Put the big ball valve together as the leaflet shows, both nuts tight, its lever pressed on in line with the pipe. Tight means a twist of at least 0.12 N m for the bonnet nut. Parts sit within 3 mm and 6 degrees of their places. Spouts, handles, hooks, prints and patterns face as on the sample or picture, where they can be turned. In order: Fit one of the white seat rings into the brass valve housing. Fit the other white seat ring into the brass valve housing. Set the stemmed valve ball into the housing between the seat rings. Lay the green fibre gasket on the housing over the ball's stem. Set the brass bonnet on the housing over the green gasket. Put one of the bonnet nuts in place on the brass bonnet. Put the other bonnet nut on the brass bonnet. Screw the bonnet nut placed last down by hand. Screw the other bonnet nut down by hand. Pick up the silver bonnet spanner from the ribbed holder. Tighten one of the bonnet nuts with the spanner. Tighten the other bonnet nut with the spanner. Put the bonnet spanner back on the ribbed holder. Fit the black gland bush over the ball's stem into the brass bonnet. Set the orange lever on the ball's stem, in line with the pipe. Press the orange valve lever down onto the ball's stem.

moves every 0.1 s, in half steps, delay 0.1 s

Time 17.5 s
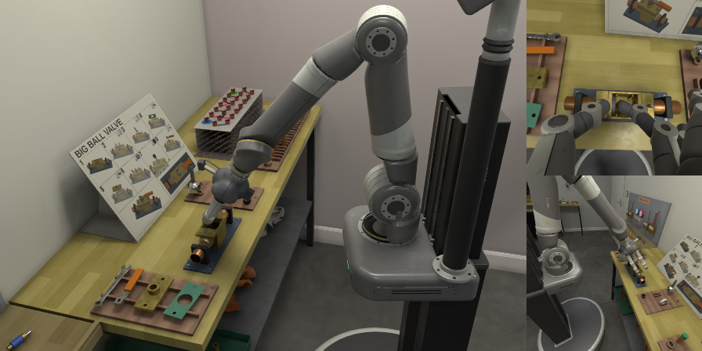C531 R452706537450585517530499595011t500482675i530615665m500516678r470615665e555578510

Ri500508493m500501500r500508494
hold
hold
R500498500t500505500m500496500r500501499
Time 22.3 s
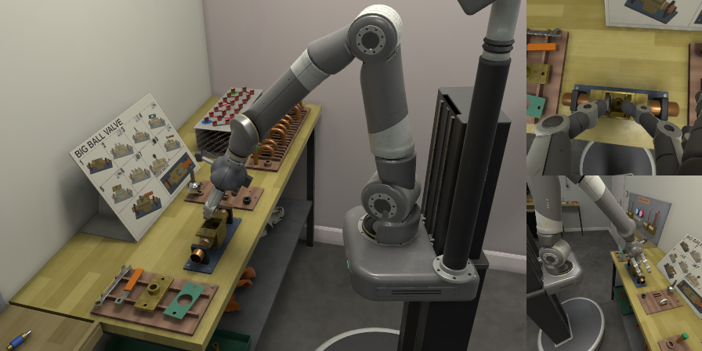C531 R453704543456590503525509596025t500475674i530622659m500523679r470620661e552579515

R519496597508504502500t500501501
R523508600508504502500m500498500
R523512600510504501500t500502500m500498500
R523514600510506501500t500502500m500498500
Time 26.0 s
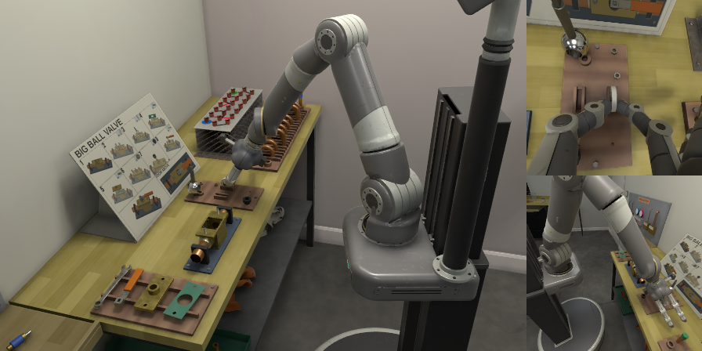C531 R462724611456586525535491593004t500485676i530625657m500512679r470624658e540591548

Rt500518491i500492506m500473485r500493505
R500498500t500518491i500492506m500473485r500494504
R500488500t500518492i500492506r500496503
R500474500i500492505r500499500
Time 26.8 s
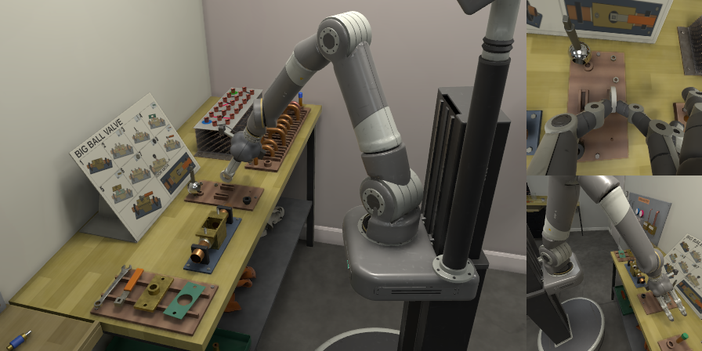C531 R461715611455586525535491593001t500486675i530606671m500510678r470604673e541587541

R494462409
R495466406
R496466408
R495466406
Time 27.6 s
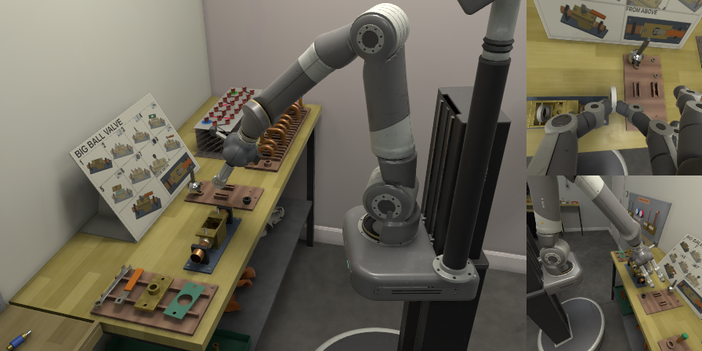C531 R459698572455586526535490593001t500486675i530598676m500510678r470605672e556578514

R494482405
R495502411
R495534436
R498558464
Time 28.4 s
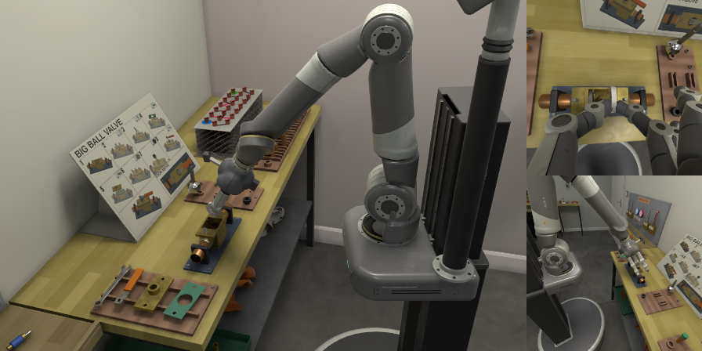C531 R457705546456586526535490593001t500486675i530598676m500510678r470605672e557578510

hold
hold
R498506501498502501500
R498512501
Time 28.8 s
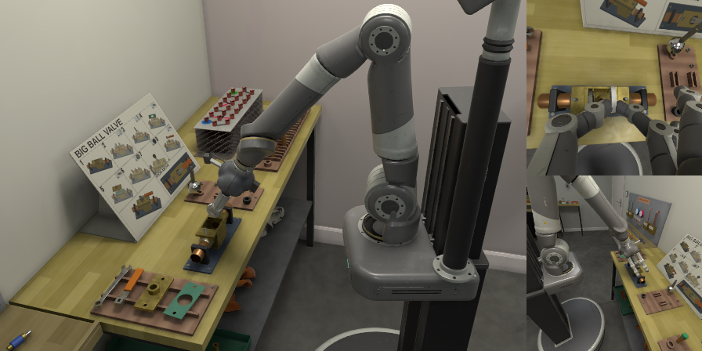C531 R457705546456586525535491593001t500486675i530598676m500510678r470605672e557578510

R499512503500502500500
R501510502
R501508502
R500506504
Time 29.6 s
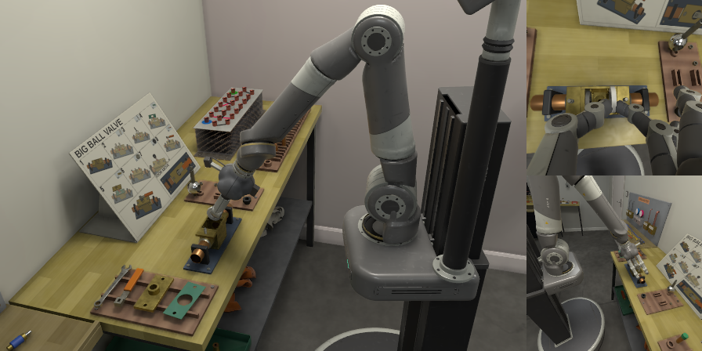C531 R457709547456586526537491593001t500486675i530598676m500510678r470605672e553578511

R501510502
R502510499
hold
R498502501
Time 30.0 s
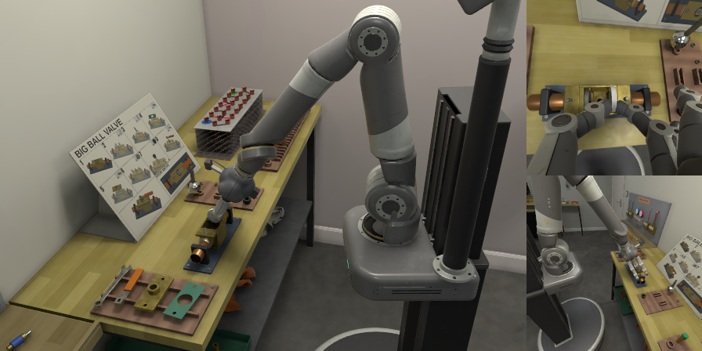C531 R457711547456586526537491593001t500486675i530598676m500510678r470605672e552578512

hold
hold
R498500501t500513494m500479489r500502499
R498498501t500505498m500492497r500501500
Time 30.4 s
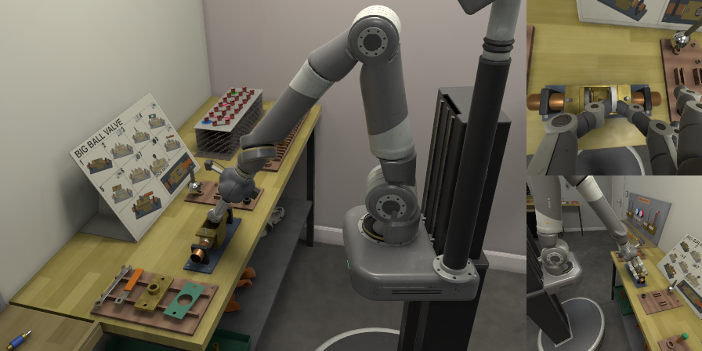C531 R457711547456586526537491593001t500486675i530598676m500510678r470605672e551578512

Rt500499500m500501500
R498496501t500498500m500502500
R498488501500498500500t500497500m500502500
R496480500501498502500t500497500m500502500
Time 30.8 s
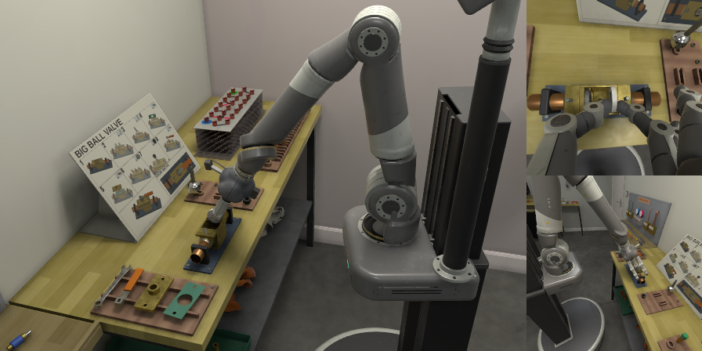C531 R457711547456586526537491593005t500484675i530598676m500513678r470605672e552578511

R488476500502498503500i500502499m500503500r500502499
R484480500501496506500t500499500i500508496r500506496
R489488502i500515491r500512491
Ri500514491m500502500r500512491
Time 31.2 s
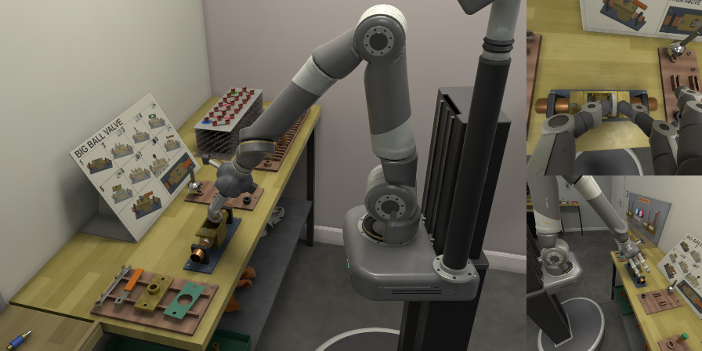C531 R455706547453585525535491593010t500482675i530601674m500515678r470607671e555578511

Ri500511492r500512490
Rt500499501i500511492r500509493
Rt500503501i500511491m500495500r500507494
R500498500t500504501m500494500
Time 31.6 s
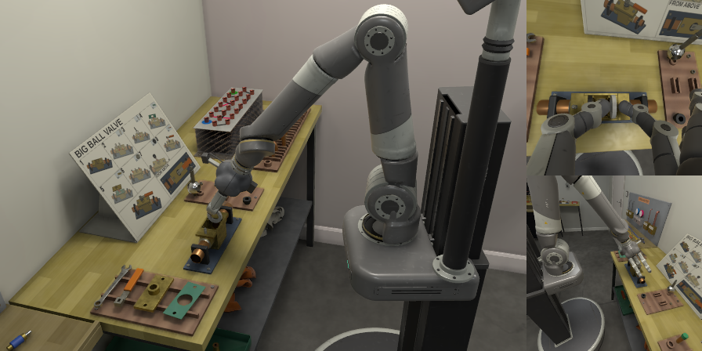C531 R454706547453584525535491593012t500481675i530617664m500517678r470621660e555578511

Rt500505500m500494500
R500504500t500506500m500494500
R500514500t500506500m500495500
R500520500t500502499m500498499
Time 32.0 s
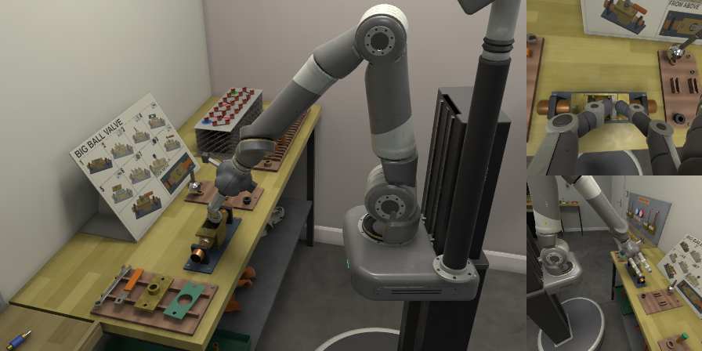C531 R454706547453584525535491593001t500486676i530624657m500510679r470625657e555578511

R502522499t500506497i500499501m500491496r500497502
R502524499t500505498i500498502m500489496r500496504
R499522498i500497503m500486495r500495504
Rt500506498i500497503m500484494r500495504
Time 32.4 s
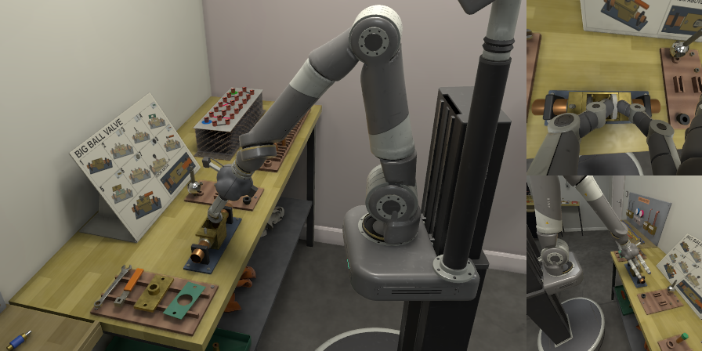C531 R454710547452584525534491593002t500488676i530624658m500513679r470622659e552578511

R502506499t500507497i500497503m500483493r500496503
Rt500508497i500497502m500482493r500496503
Ri500498502m500481492r500496503
R500502500t500510496i500498502m500480491r500496503
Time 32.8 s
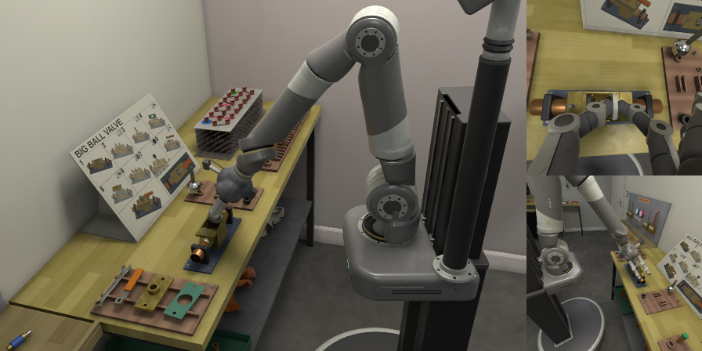C531 R454711547452584525534491593002t500487676i530619662m500512679r470617663e550579511

R500498500i500496503m500479491r500497502
R500492500t500511495i500498501m500478490r500497502
R500486500t500512495m500477489r500497502
R499482498503500498500t500513494i500503498m500476488r500496503
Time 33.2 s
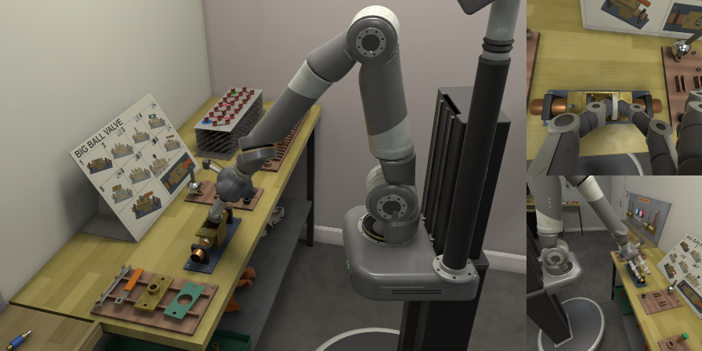C531 R454710547453584525534491593002t500487676i530613667m500512679r470613666e551579511

R496486493511506487500t500514494i500503498m500475488r500496503
R492494486521516476500m500474487
R487500482528518472500t500515493m500473486r500498501
R490508487520512482500m500472486e451512498
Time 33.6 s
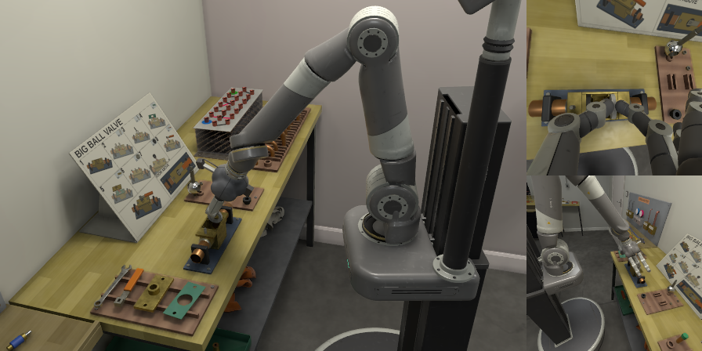C531 R454707546462586534538481590000t500488676i530614666m500511679r470609669e549579510

R497522495508506493500t500511495m500480491
R503530501501502497500t500512495m500479490
R504540500t500513494m500478489
R503546501m500476489r500499500
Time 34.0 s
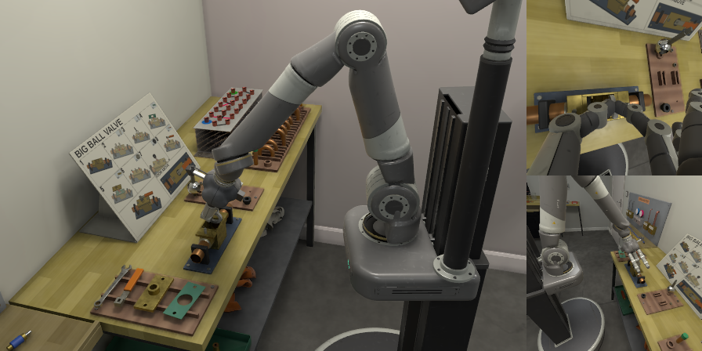C531 R452708545471585544541469586000t500490675i530615666m500508677r470607670e543580510

R505554501t500513493m500474488r500499501
R506564503t500513493i500499500r500499501
R505572501t500513494i500499501m500471488r500498501
R494504501500500500500i500499501
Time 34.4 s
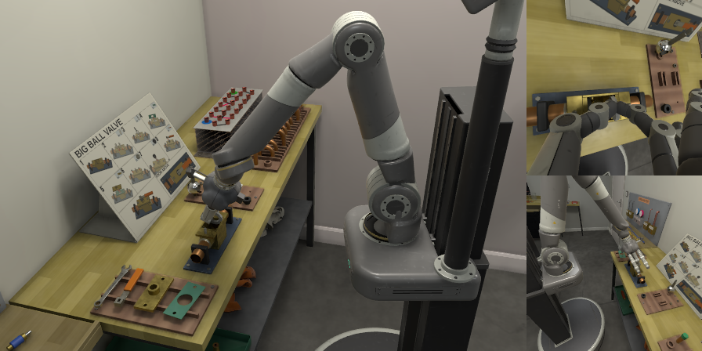C531 R452709545470584546541468585000t500494673i530614666m500512675r470607670e541581510

Rt500511495i500496503m500467489r500498501
Rt500513493i500499501m500469486
Rt500515492m500469484r500498501
Rt500516491i500502499m500468483
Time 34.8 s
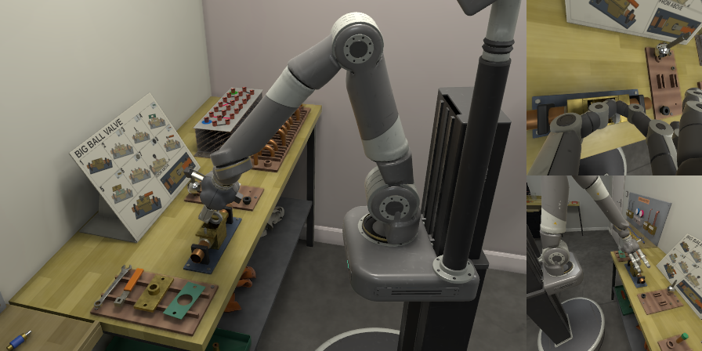C531 R451708545470583547541467585000t500492674i530610669m500509677r470604671e542581509

Rt500517491m500468483r500498501
R503508501m500467482r500498501
R503506501t500517490i500499500m500467481
R503504501t500517489i500498501r500498501
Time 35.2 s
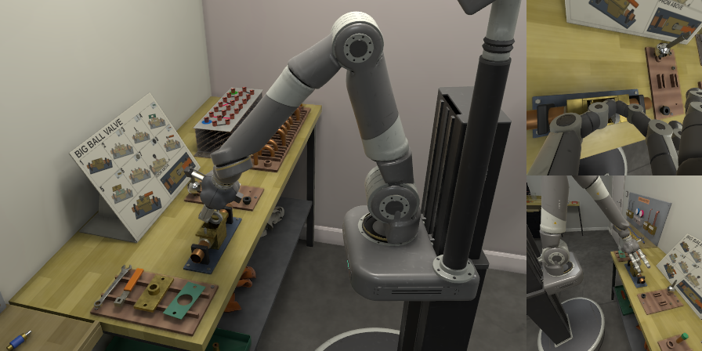C531 R451708545470583546541468585000t500492674i530612668m500509677r470602673e542581510

Ri500496502m500467480r500498501
R502498499t500514491i500499501m500472483r500501500
R502490499t500502496i500506496m500489493r500511494
R506478499496496500500t500488500i500514490m500509500r500519487
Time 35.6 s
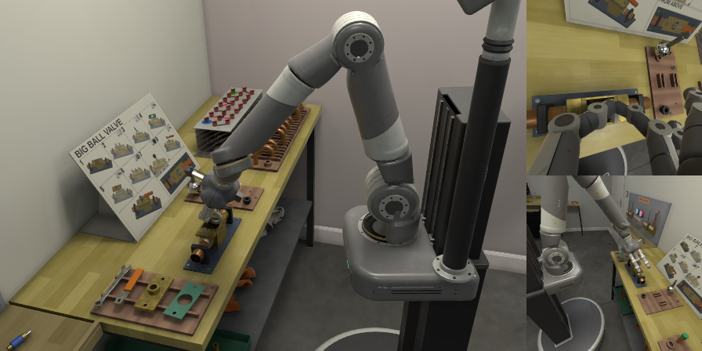C531 R451707545470583546541468585000t500491674i530609669m500508676r470602673e542581510

R518468499489492504500t500483502m500517503r500518487
R528472500483488507500i500510492r500513490
R531490501482486508500t500492502m500509502
R528502500484486509500t500498501r500504497
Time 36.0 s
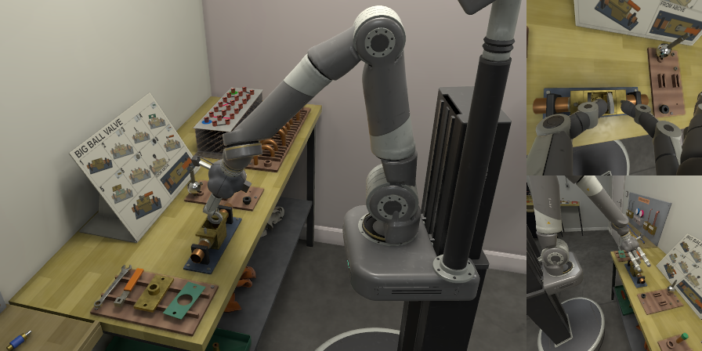C531 R455702545464586536536477590023t500476675i530624658m500522679r470622659e553578509

R527506498484488509500m500499500
R525506499483490507500t500502500
R516510500490492506500m500498500
R507514500495496503500
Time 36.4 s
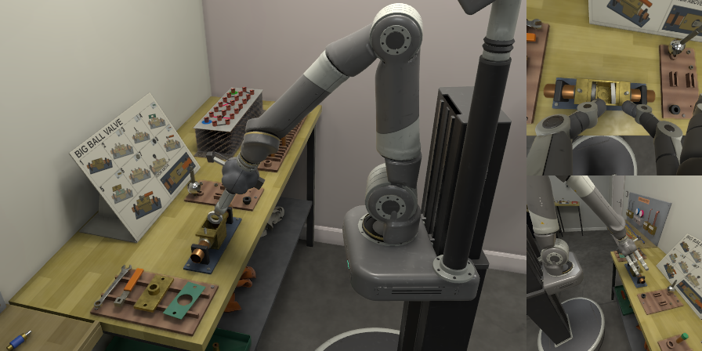C531 R461703544455587523529490595023t500476675i530623658m500522679r470625657e562577509

Rt500501500
R502504499m500499500
Rt500501501
hold
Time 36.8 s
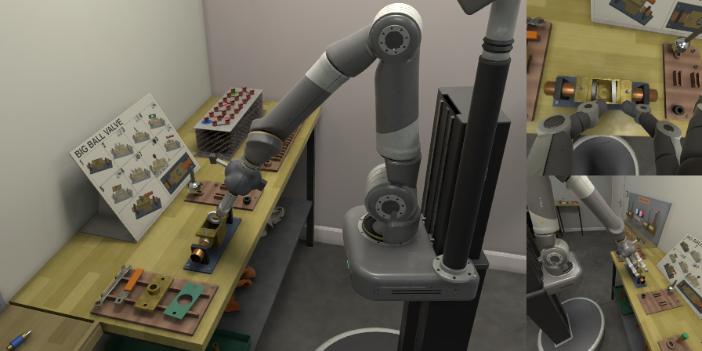C531 R461705544455587521528491596021t500477675i530623658m500521679r470625657e562577509

R498502501502498499500t500502500m500499499
R495508503506498499500
R490516503511498498500t500501500m500499500
R487524505511496498500
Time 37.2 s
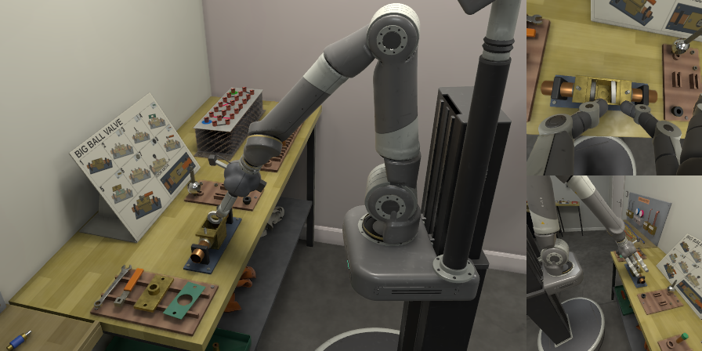C531 R461706545455586523527488596018t500478676i530623658m500520678r470625657e561577510

R485528506509496499500
R487522505
R493514504
R497506502
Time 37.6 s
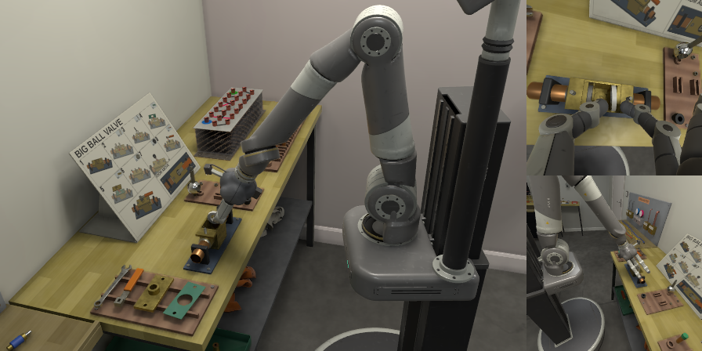C531 R458711546455585527525483595018t500478676i530623658m500519678r470625657e553578511

hold
R500500500
hold
hold
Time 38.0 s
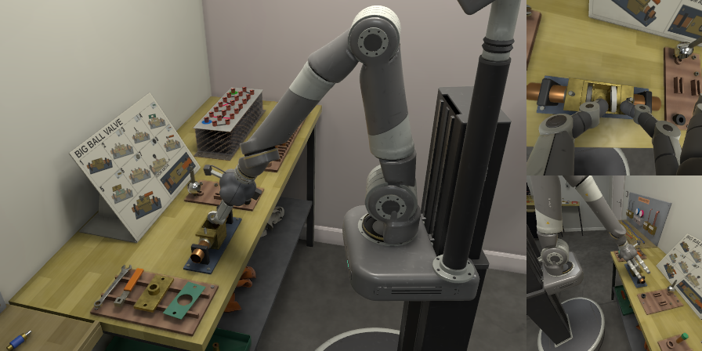C531 R457712546455585527525483595018t500478676i530623658m500519678r470625657e552578511

Rt500505500m500495500
hold
Rt500505500m500494500
Rt500505500m500494500
Rt500505500m500494500
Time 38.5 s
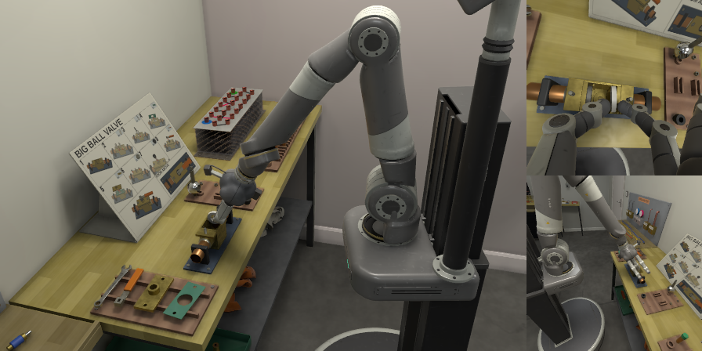C531 R457712546455585527525483595009t500482676i530623658m500515678r470625657e552578511

Rt500501500m500494500
Rt500504498i500501499m500492497r500499501
Rt500511495i500497502m500482491r500496504
Rt500518491i500494505m500473484r500492507
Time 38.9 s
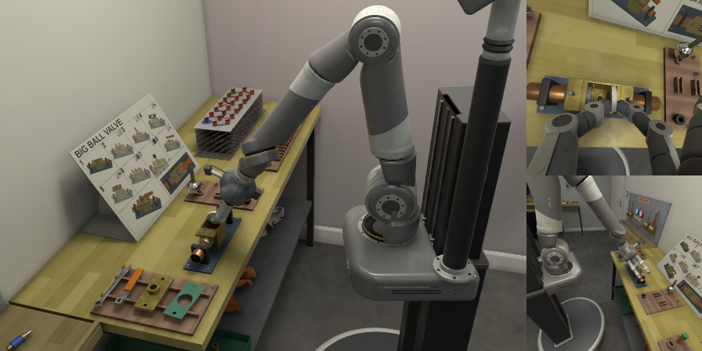C531 R458712546455585527525483595004t500484676i530623658m500511679r470625657e552578511

Rt500519491i500492506m500472484r500492507
R500496500t500519491i500494505r500492507
R500486500500502500500i500496503m500472485r500491506
R500476500498504501500i500498501r500493505
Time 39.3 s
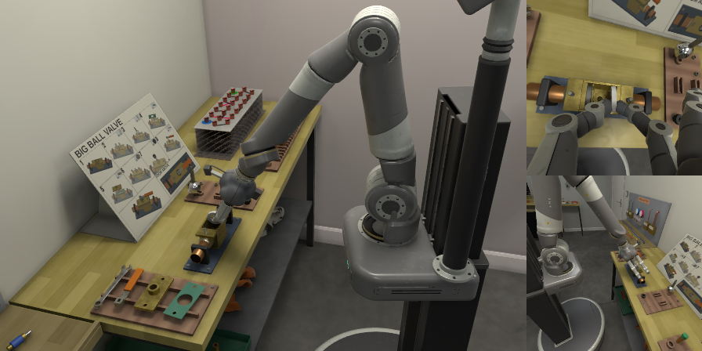C531 R457712546455585527525483595001t500486675i530611668m500510678r470616664e552578511

R501472502490512503500i500498501r500492505
R499472503486518503500r500492505
R497486502t500515493i500496502m500478488r500494503
R498500501497504499500i500495503m500477487r500495502
